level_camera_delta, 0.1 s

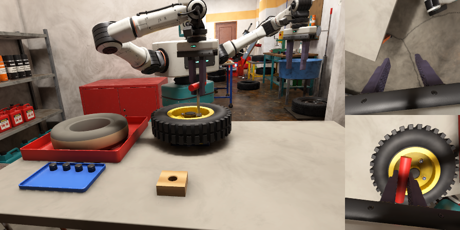R 80 153 774, 0 100 0, -85 0 52, 21. L 553 119 1038, 0 100 0, -38 0 92, 62. Base. Camera 1197, -2 29 96, 100 6 0

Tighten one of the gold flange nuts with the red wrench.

R501499500500557500479 L500500500500500500500
